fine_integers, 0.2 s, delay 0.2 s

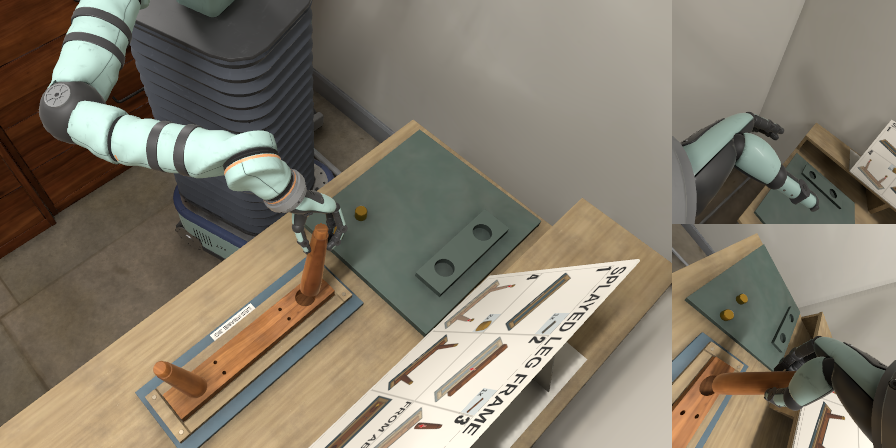R 516 -449 187, 24 -33 -91, 57 81 -14, 21, tips 13 21 105, 19 54 106, 4 54 105. L 457 23 354, 48 -79 -39, -80 -57 18, 81, tips 13 10 103, 18 -89 104, 3 -89 105. Camera 769 -854 1012, -25 46 -85, 86 51 2
51621,-44858,18676,7970,26621,-3627,2074,1309,2073,10469,1857,5422,10577,380,5392,10541,45732,2280,35359,20075,-8849,11896,8060,1268,1025,10334,1784,-8896,10429,340,-8945,10527

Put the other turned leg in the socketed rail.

51021,-45940,17407,7986,26663,-3782,618,1474,3661,10065,1728,4406,10270,355,4968,10376,45781,2310,35341,20072,-8838,11908,8060,1268,1024,10334,1784,-8896,10429,340,-8945,10527
